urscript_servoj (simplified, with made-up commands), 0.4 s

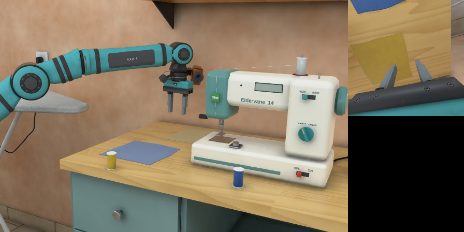R joints -2 49 36 1 96 -39, 1078 46 99, -3 2 -100, -67 74 3, 50. Camera 610 -1406 420, 29 93 -22, 96 -30 2
servoj([-0.0402, 0.8524, 0.6313, 0.0223, 1.6762, -0.6891])
rq_move(139)

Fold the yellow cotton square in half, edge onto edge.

servoj([-0.0478, 0.8624, 0.7268, 0.0217, 1.5711, -0.6933])
